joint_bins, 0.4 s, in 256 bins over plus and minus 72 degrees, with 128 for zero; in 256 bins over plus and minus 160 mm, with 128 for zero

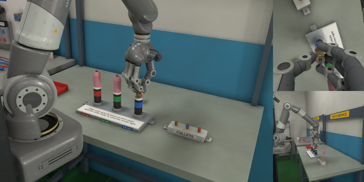R joints 24 15 29 116 -25 60 -173, 516 14 151, 0 0 -100, -97 23 0, 16, tips 0 -16 176, 30 5 174, 0 23 179, -30 5 174. Torso joints 716. Camera -243 -601 570, 70 58 -41, 65 -76 3

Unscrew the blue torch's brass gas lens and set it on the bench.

136 129 138 127 124 129 128 1 128 125 129 128 129 129 128 129 129 128 129 129 127
